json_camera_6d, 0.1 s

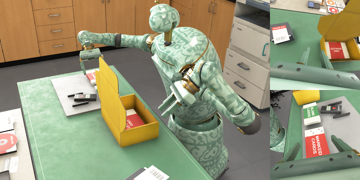R -225 -109 1702, 30 93 -23, -91 21 -36, 106. L 106 79 1125, -69 68 25, -19 -50 85, 36. Base. Camera 1582, 0 -87 -50
{"right": {"position": [-0.225, -0.109, 1.702], "rotation": [0.284, -0.314, -0.906, -0.911, 0.206, -0.357], "gripper": 0.106}, "left": {"position": [0.106, 0.079, 1.125], "rotation": [-0.700, -0.533, -0.474, -0.194, -0.498, 0.845], "gripper": 0.036}, "base": [0.000, 0.000, 0.000]}

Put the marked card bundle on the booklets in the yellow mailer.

{"right": {"position": [-0.221, -0.089, 1.705], "rotation": [0.284, -0.313, -0.906, -0.912, 0.204, -0.356], "gripper": 0.106}, "left": {"position": [0.107, 0.078, 1.125], "rotation": [-0.700, -0.534, -0.475, -0.194, -0.498, 0.845], "gripper": 0.036}, "base": [0.000, 0.000, 0.000]}
